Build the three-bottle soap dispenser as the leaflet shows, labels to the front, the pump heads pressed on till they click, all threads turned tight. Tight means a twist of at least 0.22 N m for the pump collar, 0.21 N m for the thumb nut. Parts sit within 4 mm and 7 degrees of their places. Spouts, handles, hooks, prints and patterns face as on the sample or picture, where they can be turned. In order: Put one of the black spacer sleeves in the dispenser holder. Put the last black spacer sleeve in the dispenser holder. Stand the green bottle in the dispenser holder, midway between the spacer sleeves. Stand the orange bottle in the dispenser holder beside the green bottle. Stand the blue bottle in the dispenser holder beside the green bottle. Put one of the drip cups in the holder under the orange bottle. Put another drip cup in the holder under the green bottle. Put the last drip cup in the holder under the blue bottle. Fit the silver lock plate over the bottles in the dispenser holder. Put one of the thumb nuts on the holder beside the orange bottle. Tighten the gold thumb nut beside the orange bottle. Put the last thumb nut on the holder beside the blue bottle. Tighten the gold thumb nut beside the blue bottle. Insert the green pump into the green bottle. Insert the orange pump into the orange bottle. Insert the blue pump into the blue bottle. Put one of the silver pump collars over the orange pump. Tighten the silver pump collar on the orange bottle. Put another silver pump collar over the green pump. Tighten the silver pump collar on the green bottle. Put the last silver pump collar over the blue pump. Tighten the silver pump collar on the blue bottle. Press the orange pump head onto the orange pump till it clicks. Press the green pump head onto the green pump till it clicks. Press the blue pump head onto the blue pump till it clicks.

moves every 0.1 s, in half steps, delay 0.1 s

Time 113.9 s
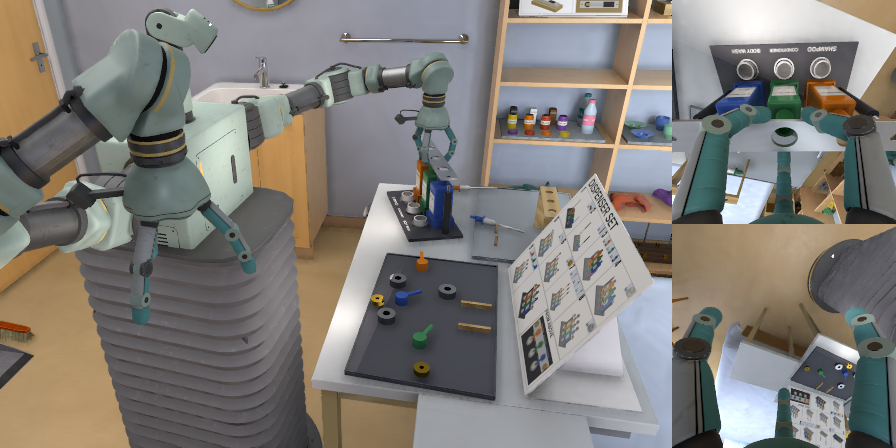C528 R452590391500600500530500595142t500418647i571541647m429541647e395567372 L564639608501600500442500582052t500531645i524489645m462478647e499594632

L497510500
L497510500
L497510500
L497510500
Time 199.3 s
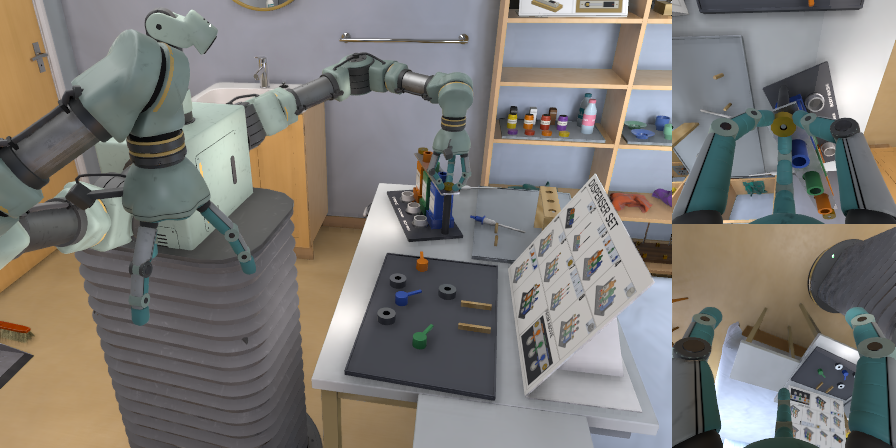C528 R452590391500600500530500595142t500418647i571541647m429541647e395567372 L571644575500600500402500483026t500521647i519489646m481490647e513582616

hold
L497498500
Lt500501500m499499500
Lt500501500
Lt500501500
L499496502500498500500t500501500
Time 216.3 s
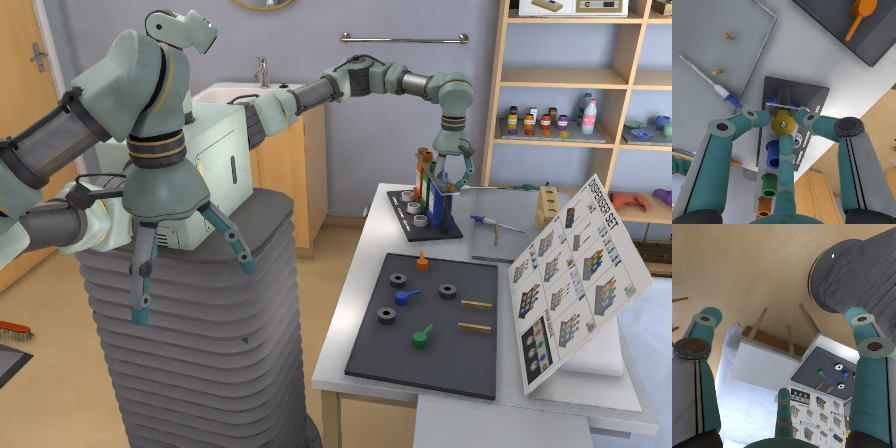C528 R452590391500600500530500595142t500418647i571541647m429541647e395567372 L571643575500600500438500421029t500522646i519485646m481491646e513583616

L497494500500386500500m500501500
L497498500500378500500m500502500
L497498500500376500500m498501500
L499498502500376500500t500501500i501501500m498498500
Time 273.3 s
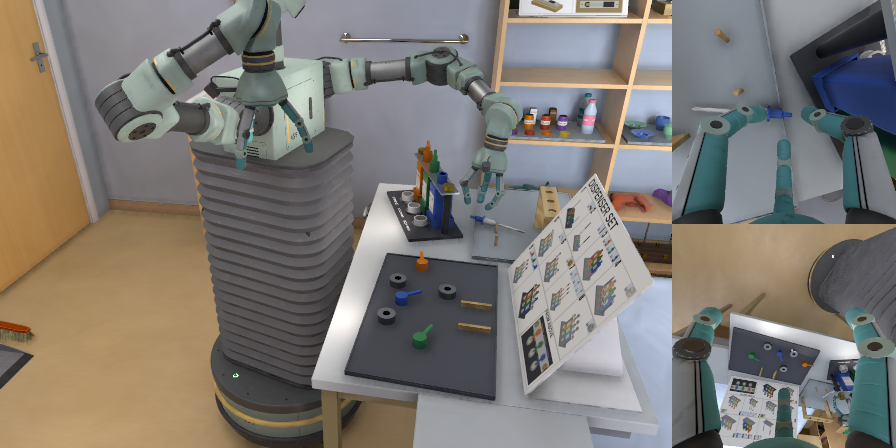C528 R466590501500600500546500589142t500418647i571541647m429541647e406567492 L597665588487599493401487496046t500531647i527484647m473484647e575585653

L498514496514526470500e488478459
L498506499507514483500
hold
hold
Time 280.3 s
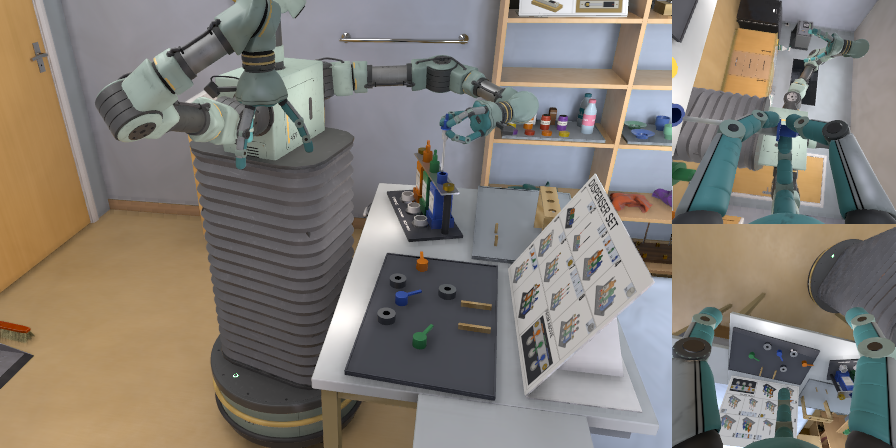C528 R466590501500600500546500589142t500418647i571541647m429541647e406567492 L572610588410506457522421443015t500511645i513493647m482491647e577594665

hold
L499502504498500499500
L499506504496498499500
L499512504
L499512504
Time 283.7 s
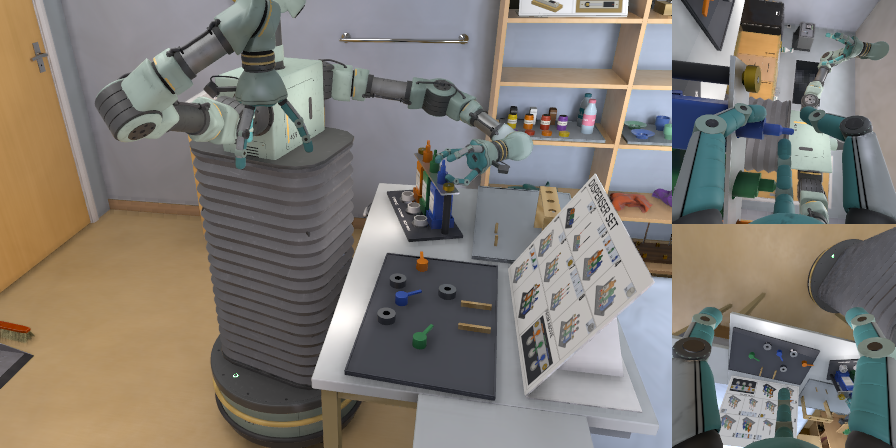C528 R466590501500600500546500589142t500418647i571541647m429541647e406567492 L572636588410504456523419446046t500530646i529485645m473485647e576611660

L499502502
L500502500
L505502503i502495502
L511498508i502495502
L516492512
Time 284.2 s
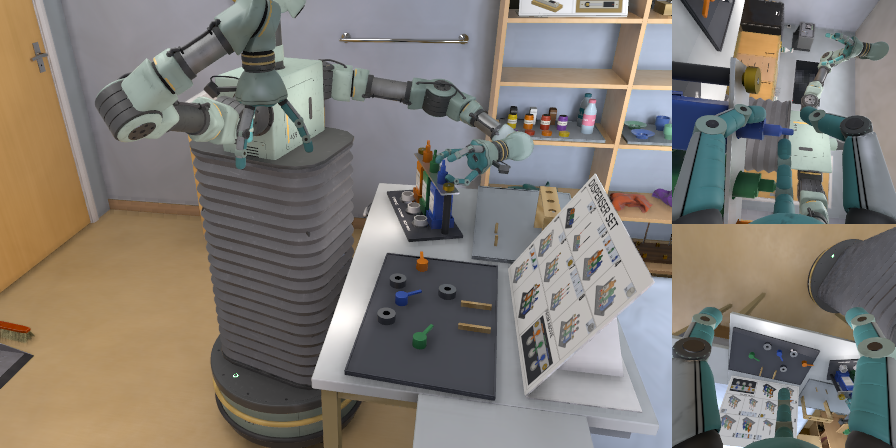C528 R466590501500600500546500589142t500418647i571541647m429541647e406567492 L573637588410504456523419446046t500530646i528483646m473485647e576611659

L520480514i500497501
L520454517i498503500
L520434517i497505499
L516432516
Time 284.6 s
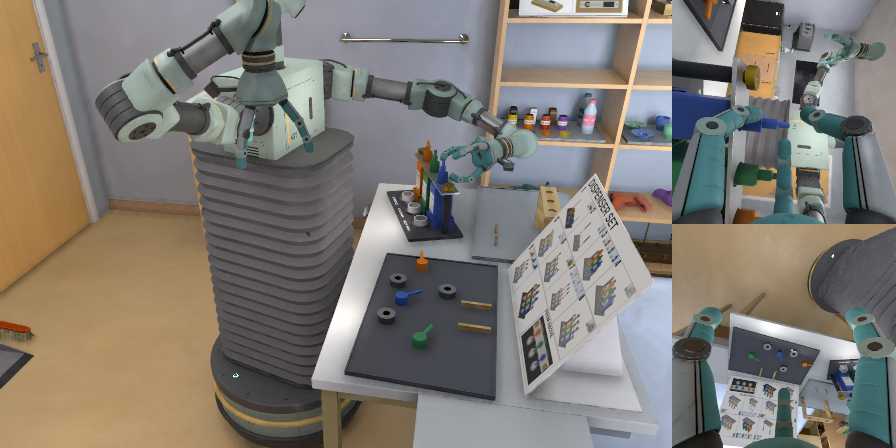C528 R466590501500600500546500589142t500418647i571541647m429541647e406567492 L576633590410504456523420445047t500530646i528481647m473485647e576609658

L510444514
L503468510e502480494
hold
L498494503
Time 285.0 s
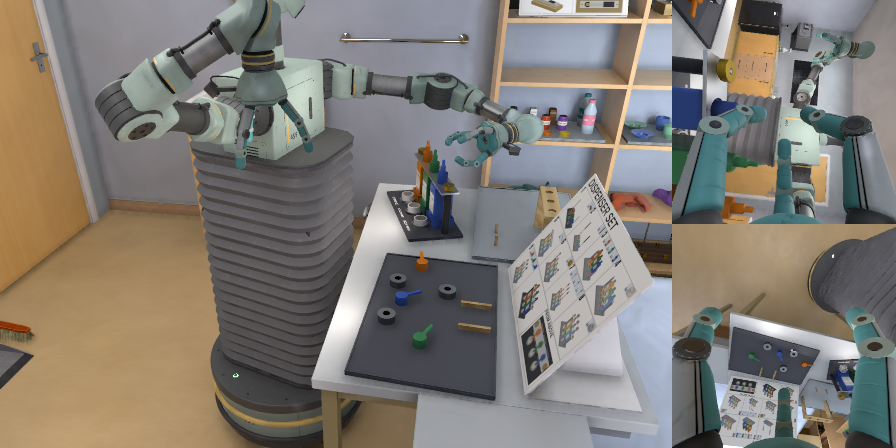C528 R466590501500600500546500589142t500418647i571541647m429541647e406567492 L579625591410504456523420445044t500530646i527484647m473485647e577604659

hold
hold
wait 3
L493498503
hold
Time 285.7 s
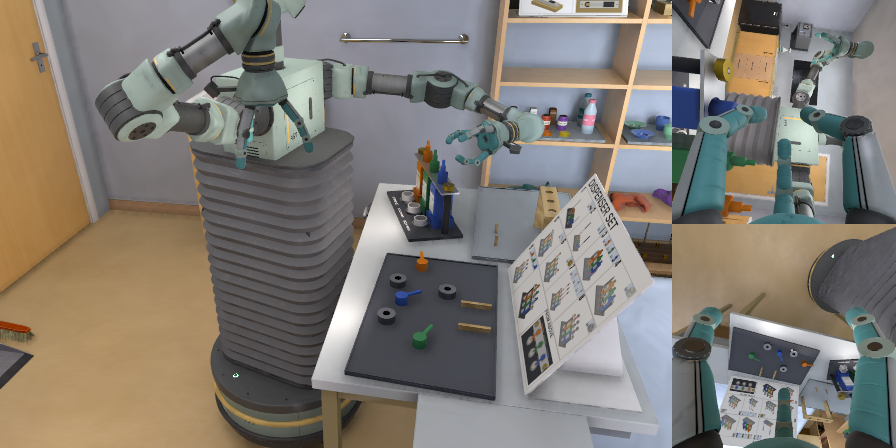C528 R466590501500600500546500589142t500418647i571541647m429541647e406567492 L579624591410504456523419445044t500530646i527484646m473485647e577604659

hold
hold
L503496507503500492500
L509494511507500483500
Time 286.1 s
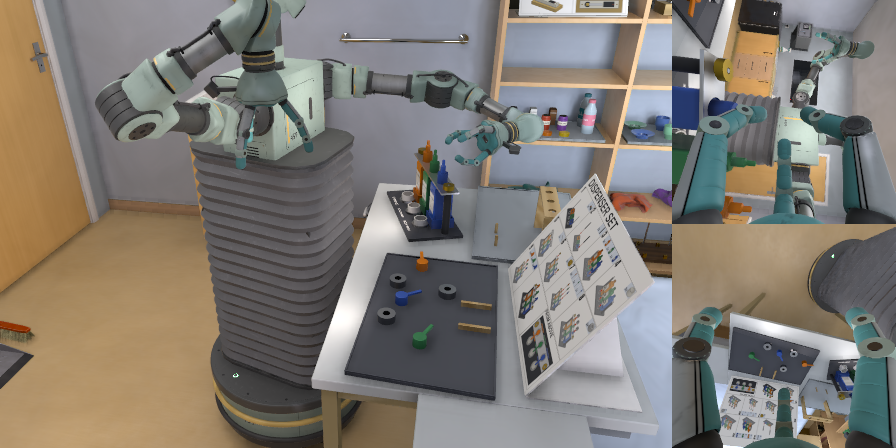C528 R466590501500600500546500589142t500418647i571541647m429541647e406567492 L579625591410504456523420445044t500530646i527484646m473485647e577604659

L521492515514500470500
L529492521519500460500
L535492523523500450500
L540490524526500447500
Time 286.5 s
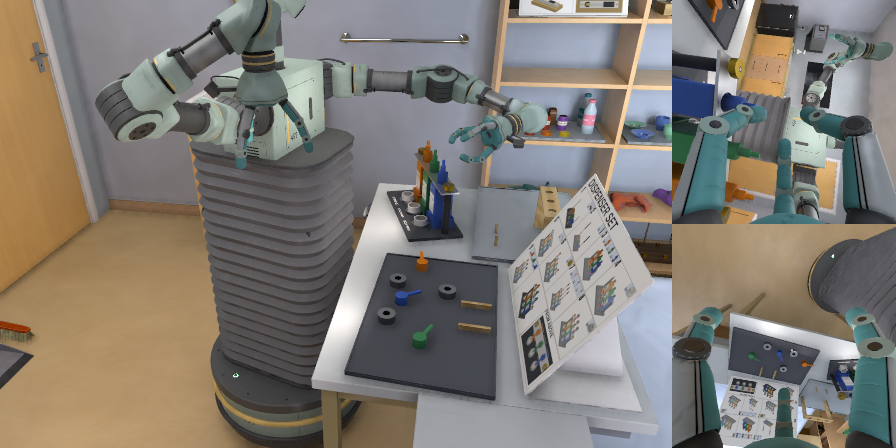C528 R466590501500600500546500589142t500418647i571541647m429541647e406567492 L583624593413523457510421439044t500530646i527484646m473485647e577596659

L540492524527500445500
L540492524527500445500
L539492525527500445500
L539492525527500445500
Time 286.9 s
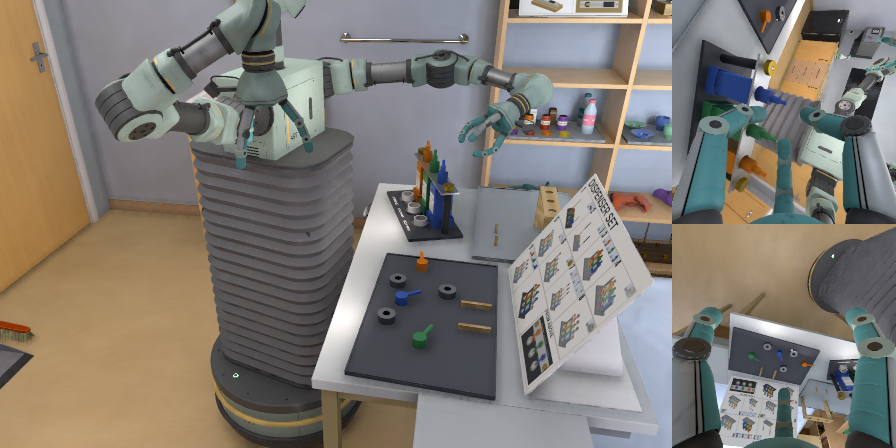C528 R466590501500600500546500589142t500418647i571541647m429541647e406567492 L590625597425555463486433427044t500530646i527484646m473485647e576584659

L539492525527500445500
L540494524525500444500
L540494524525500444500
L538494522524500446500
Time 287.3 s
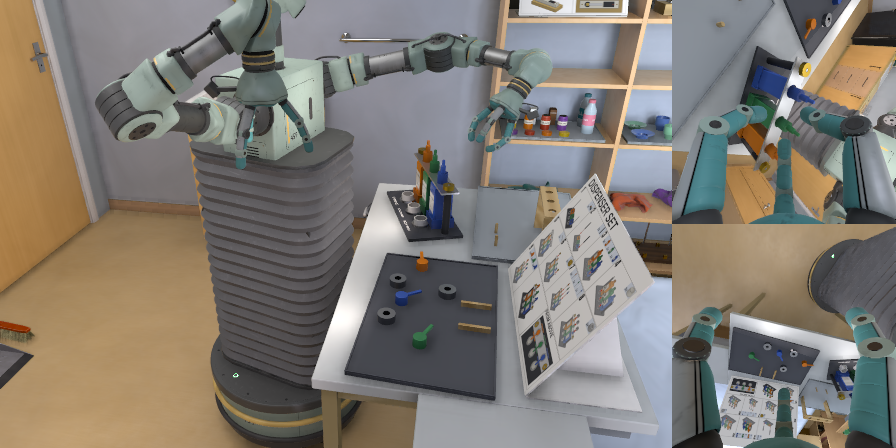C528 R466590501500600500546500589142t500418647i571541647m429541647e406567492 L598625601447581474468452418044t500530646i527484646m473485647e574574661

L538494522526500447500
L538496522526500447500
L538496522526500447500e480448500
L536496521525500449500e481452499
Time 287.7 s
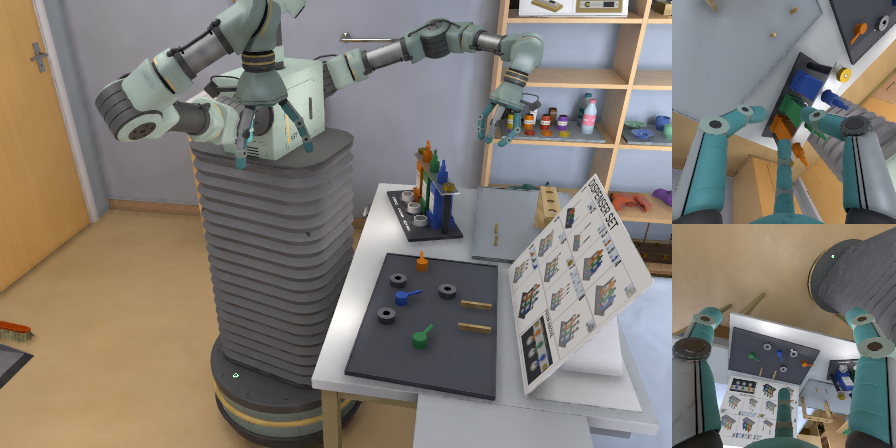C528 R466590501500600500546500589142t500418647i571541647m429541647e406567492 L606625605474596487457477413044t500530646i527484646m473485647e571565663

L529496518521500456500
L522498514516500467500
L511498508508500481500
hold
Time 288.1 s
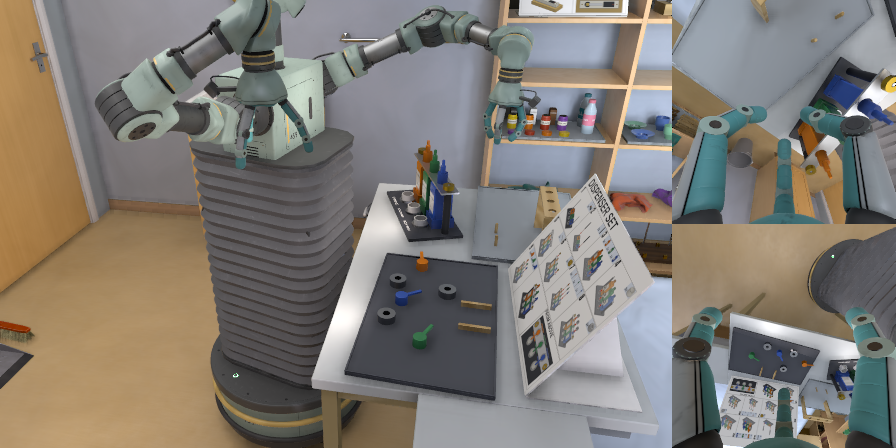C528 R466590501500600500546500589142t500418647i571541647m429541647e406567492 L612624608498600499454499411044t500530646i527484646m473485647e569559664

hold
hold
hold
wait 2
L499498504
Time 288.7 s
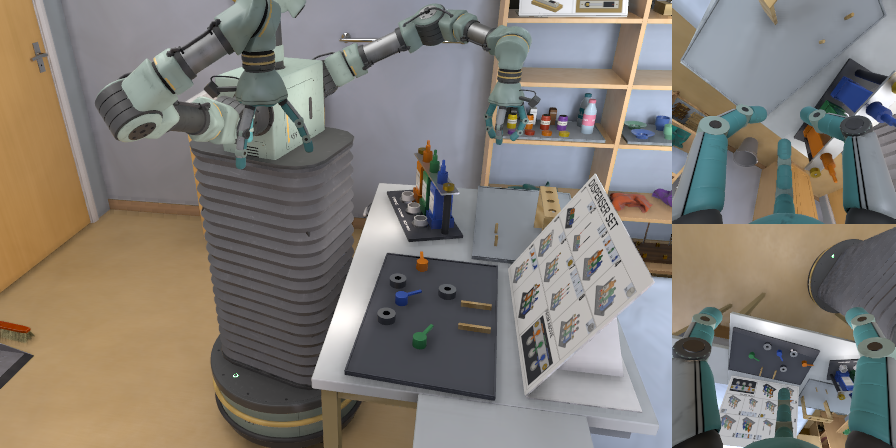C528 R466590501500600500546500589142t500418647i571541647m429541647e406567492 L612624608500600500454500411044t500530646i527484646m473485647e569559664

L500498503
hold
hold
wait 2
B500496500
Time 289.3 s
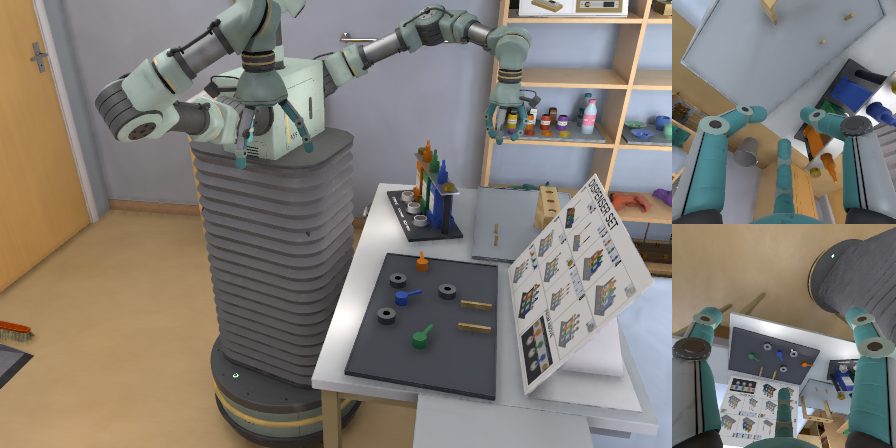C528 R466590501500600500546500589142t500418647i571541647m429541647e406567492 L612624608500600500454500411044t500530646i527484646m473485647e569559664

B500489501
B501480503
L495496497 B501471504
B501463504
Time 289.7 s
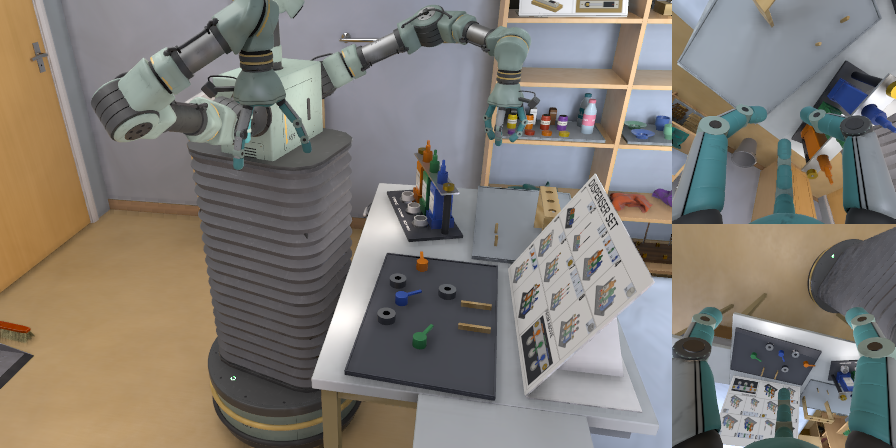C528 R464589496499600500545501589142t500418647i571541647m429541647e404567486 L610625603500600499455499411044t500530646i527484646m473485647e565559658

B501456504
B501450505
B501445507
B501440507
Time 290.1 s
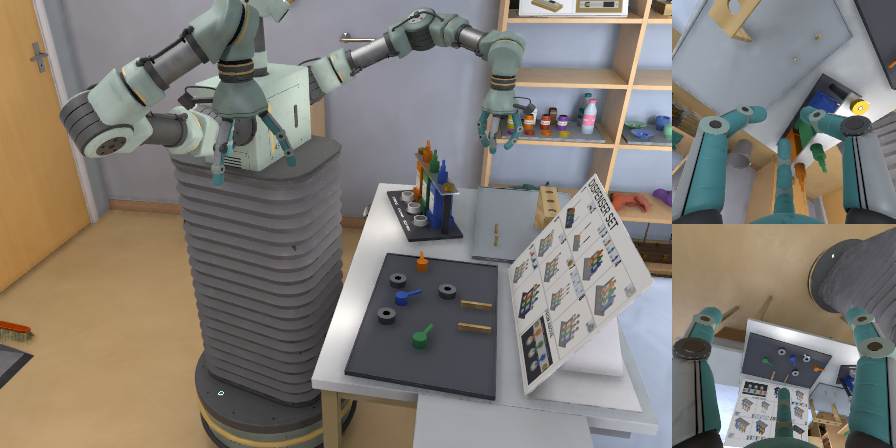C528 R457590477500600500544500590142t500418647i571541647m429541647e397567467 L601625587500600500456500410044t500530646i527484646m473485647e556559642

B502436507
B502433507
B502432508
B502431508
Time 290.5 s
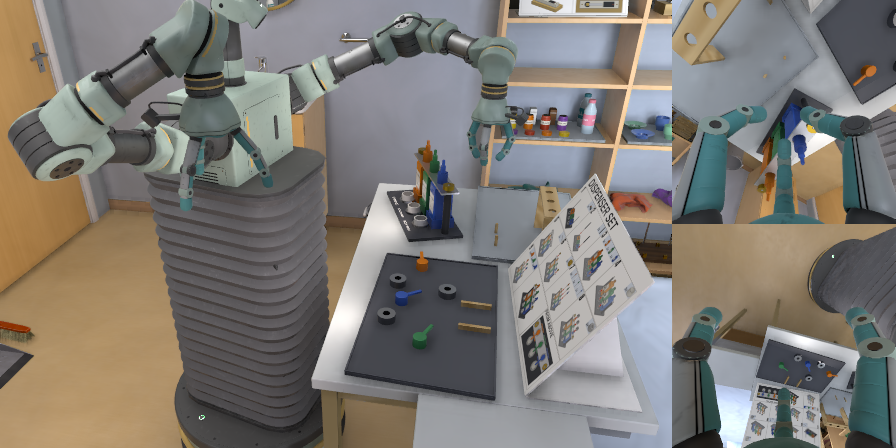C528 R448590452500600500542500591142t500418647i571541647m429541647e389567441 L590625565500600500458500409044t500530646i527484646m473485647e544559619

B502432508
B501434508
B501437507
B501440507
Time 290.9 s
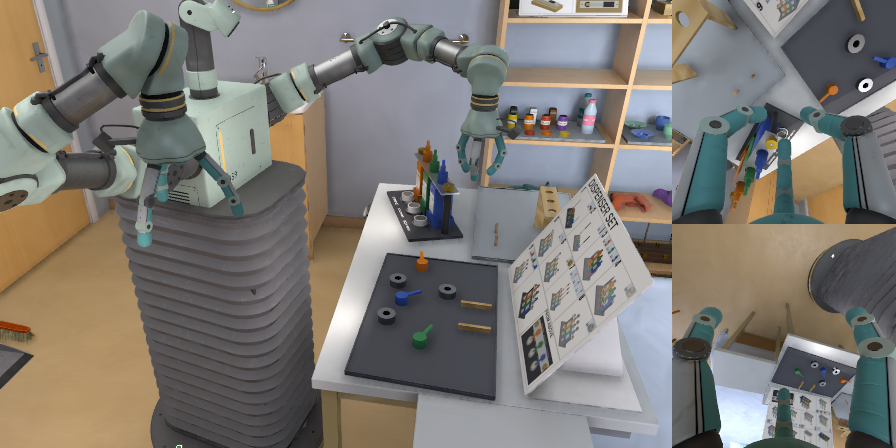C528 R440590427500600500540500592142t500418647i571541647m429541647e381567415 L579624544500600500460500408044t500530646i527484646m473485647e532559597

B502445506
B502451506
B501457504
B500464504
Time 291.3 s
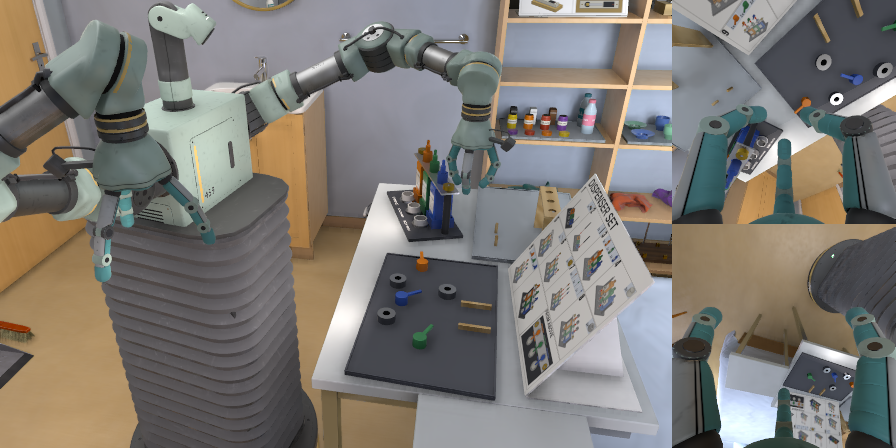C528 R434590408500600500539500592142t500418647i571541647m429541647e376567395 L572624527500600500461500408044t500530646i527484646m473485647e524559579

B500472503
B501481503
B501489501
hold
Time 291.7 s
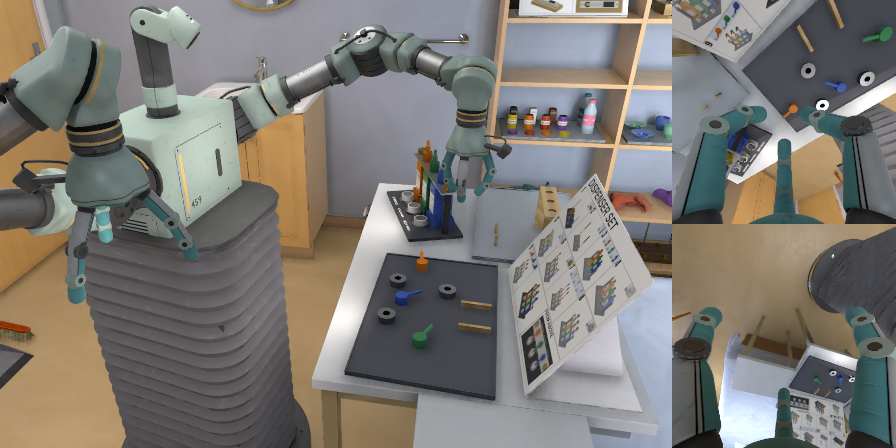C528 R431590400500600500538500592142t500418647i571541647m429541647e374567387 L568624520500600500462500408044t500530646i527484646m473485647e520559572

hold
hold
hold
hold
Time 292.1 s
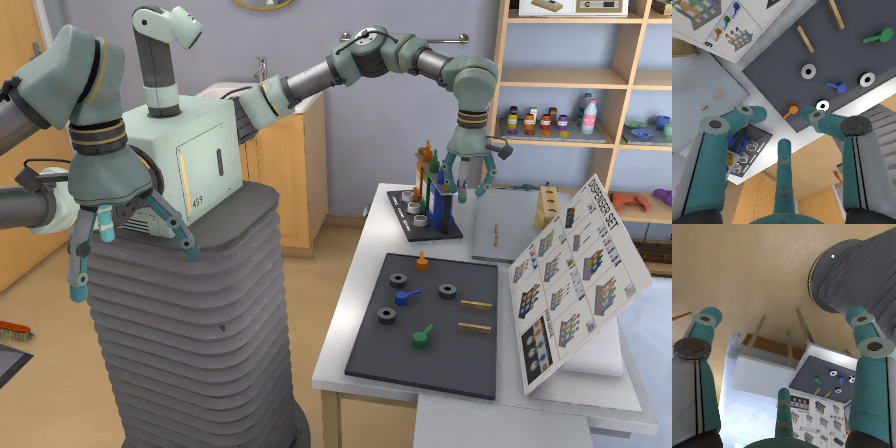C528 R432590401500600500538500593142t500418647i571541647m429541647e373567387 L569625520500600500462500407044t500530646i527484646m473485647e520559572

hold
hold
hold
hold
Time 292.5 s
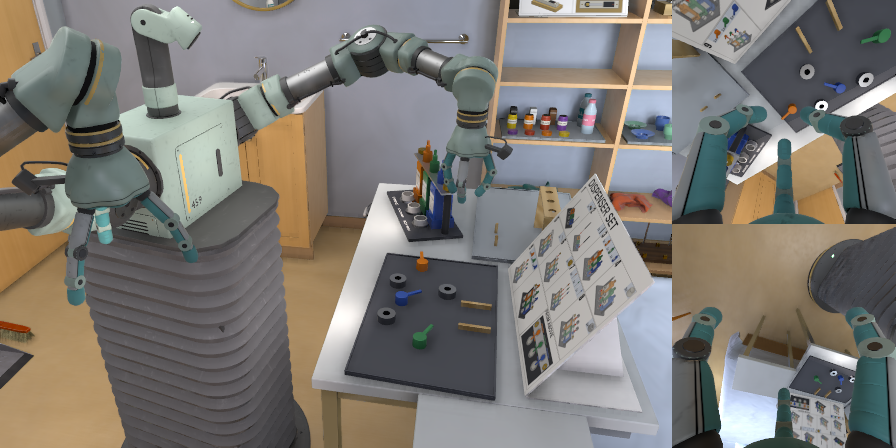C528 R432590400500600500538500592142t500418647i571541647m429541647e373567387 L568624520500600500462500408044t500530646i527484646m473485647e520559571

L486512502500490500500t500504500i503499500m498498499
L473530500500478500500
L450560498500458500500i502499500
L432586498500442500500
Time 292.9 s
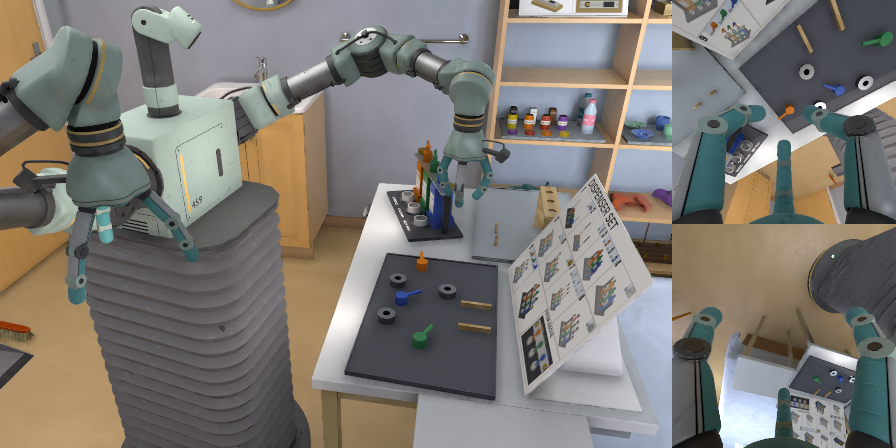C528 R432590400500600500538500592142t500418647i571541647m429541647e373567387 L565629519500600500472500404050t500533647i529484647m472484646e520560574

L418604498500432500500
L412610496500426500500
L412610496498424499500
L410612495497422500500
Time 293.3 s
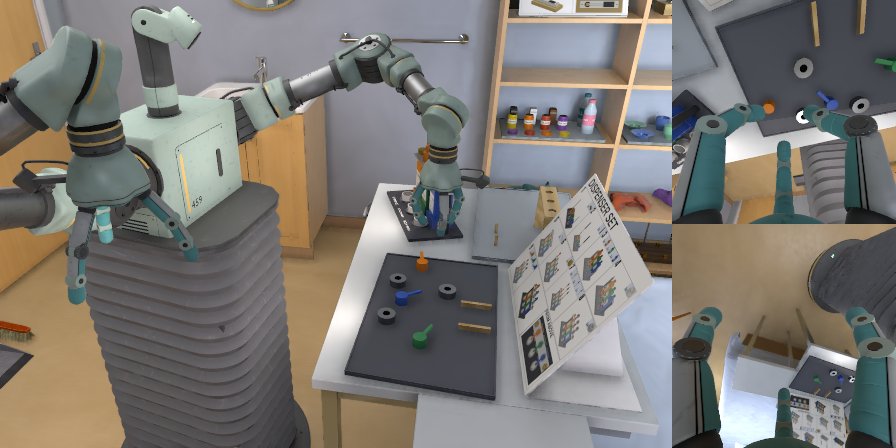C528 R432590400500600500538500592142t500418647i571541647m429541647e373567387 L551647518500600501512501401050t500534647i529483647m471483646e522566579

L412610496497424500500
L415606495499426502500
L431586497500440500500
L448564497500454500500
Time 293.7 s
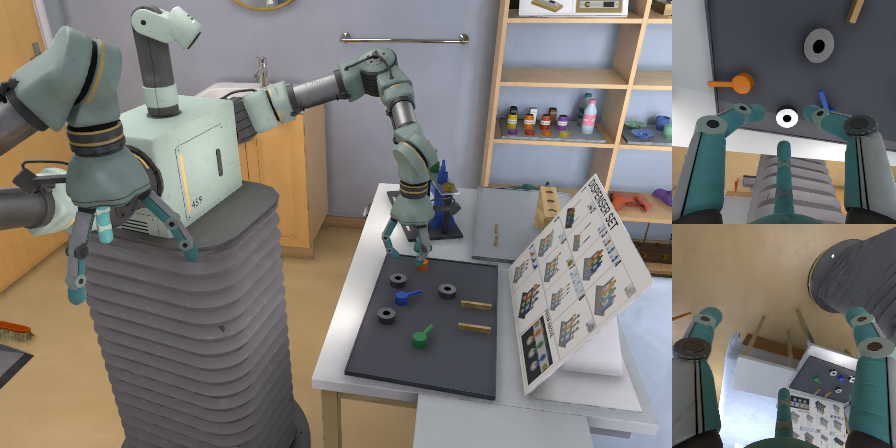C528 R432590400500600500538500592142t500418647i571541647m429541647e373567387 L537665517500600500551500414050t500534647i529483647m471483646e525575579

L470536501500474500500
hold
hold
hold
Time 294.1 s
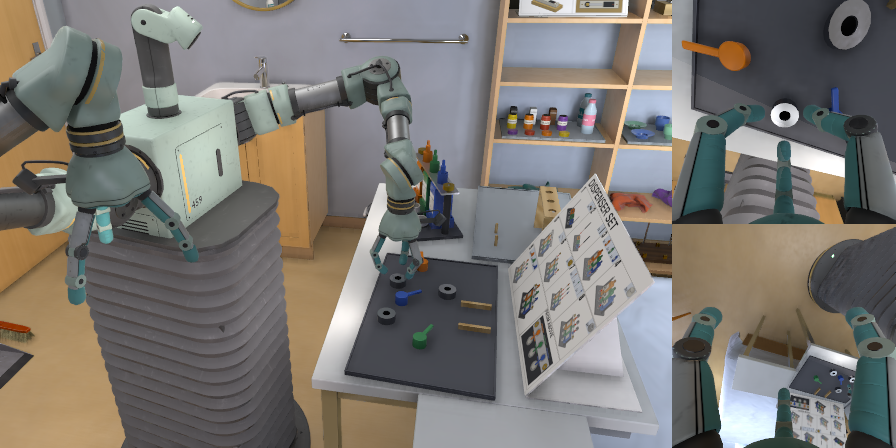C528 R432590400500600500538500592142t500418647i571541647m429541647e373567387 L534670517500600500561500421050t500534647i529483647m471483646e526578579

hold
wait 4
L500512500
L498526499500498500500t500496500i496502500m503502500
L498538499t500495500
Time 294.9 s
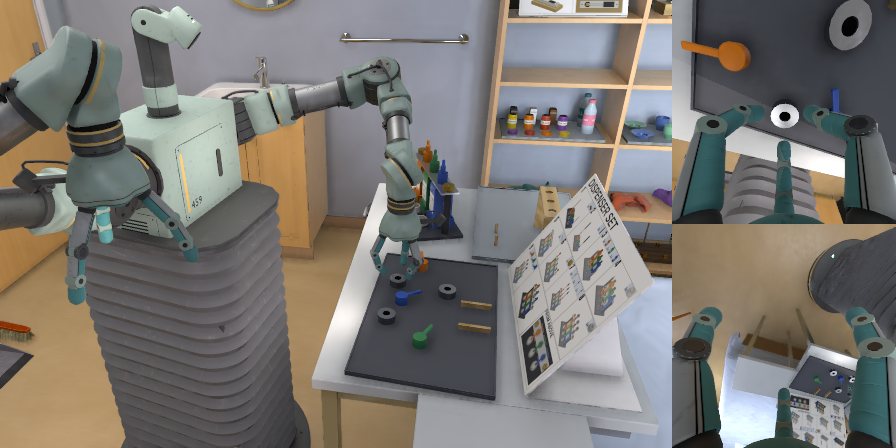C528 R432590400500600500538500592142t500418647i571541647m429541647e373567387 L534672517500600500561500421049t500533647i528484647m472484646e526579578

L499538502t500495500i496502500m503502500e505522489
L498526503t500495500i496502500m504502500
L498512503t500495500i496502500
Lt500495500i496502500m503502500
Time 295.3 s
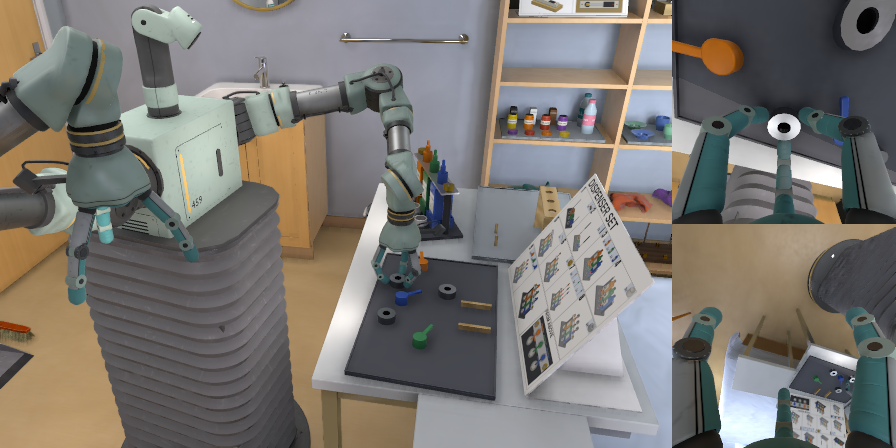C528 R432590400500600500538500592142t500418647i571541647m429541647e373567387 L534677516500600500561500421038t500526647i523486647m476486646e527582576

Lt500495500i496503500m503502500
Lt500499500i499501500m501501500
Lt500495498i493505497m507504498
Lt500490495i487508493m513508494
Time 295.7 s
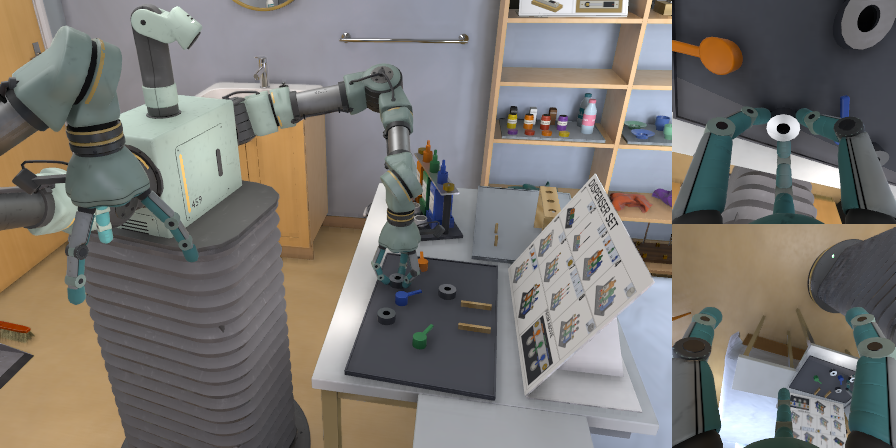C528 R432590400500600500538500592142t500418647i571541647m429541647e373567387 L534677516500600500561500421035t500525647i522487647m477486647e527582576

Lt500487494i484510491m517510492
L499494504498494499500i484509492
L500488507498486499500i485509493m516508493
L499474529498468499500
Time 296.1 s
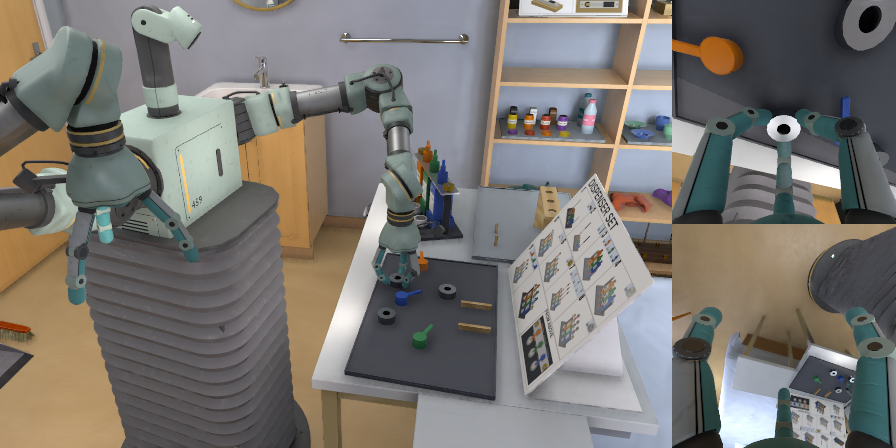C528 R432590400500600500538500592142t500418647i571541647m429541647e373567387 L534677517500600500564500423033t500523646i520488646m477487646e527581577

L502460563500450500500i486509493
L502448597499440502500e480484604
L503442620499442502500e470488628
L501440629499448502500
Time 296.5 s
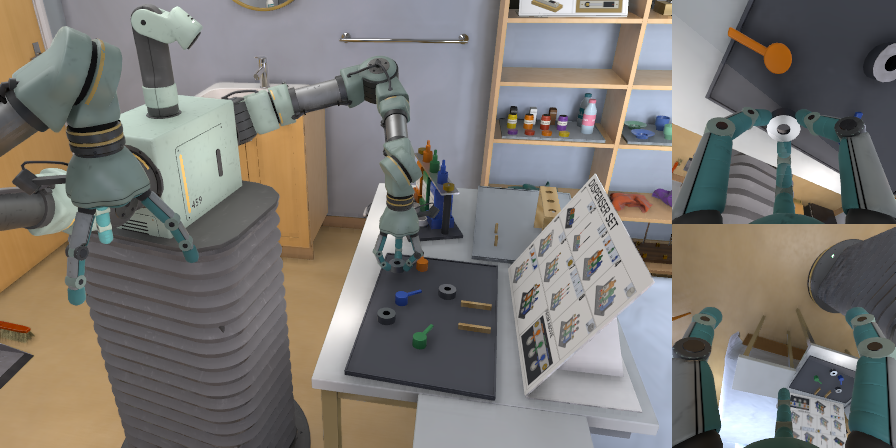C528 R432590400500600500538500592142t500418647i571541647m429541647e373567387 L534669530500600499584500445033t500523646i520488646m477487646e524578592

L503440630500454500500e450496634
L503440630500454500500e442504633
L506440630500448500500
L511440629500442500500e431514618
